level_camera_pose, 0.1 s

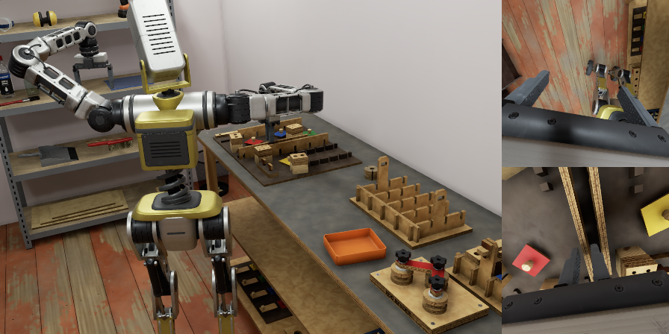R 37 788 2054, -1 100 0, 39 0 -92, 18. L -609 492 1920, 0 100 0, 100 0 0, 110. Base. Camera 1713, -2 41 91, 100 6 0
R509697763499600500539500408018 L348623730500600500600500500110 B500500500

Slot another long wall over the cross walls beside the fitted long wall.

R509702764499600500539501408018
